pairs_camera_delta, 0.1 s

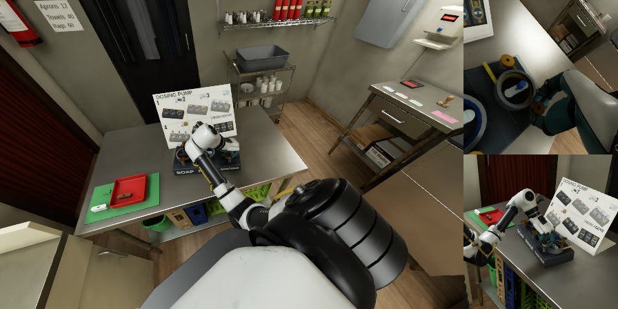R -13 4 747, 0 64 77, 83 -43 35, 18, tips 16 30 124, 24 62 125, 7 63 125, -10 43 56, -22 42 51. Base. Head -40 50. Camera 682, 0 -64 -77

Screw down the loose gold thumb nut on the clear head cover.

position x=+1 y=+0 z=+0 rotation rx=-0.1 ry=-0.2 rz=-0.3 grip=-15 thumb thumb_x=+1 thumb_y=+11 thumb_z=-3 index index_x=-1 index_y=-6 index_z=-2 middle middle_x=+0 middle_y=-5 middle_z=-2 ring ring_x=+0 ring_y=+0 ring_z=+0 little little_x=+0 little_y=+0 little_z=+0 | base forward=+0 left=+0 turn_left=+0.0
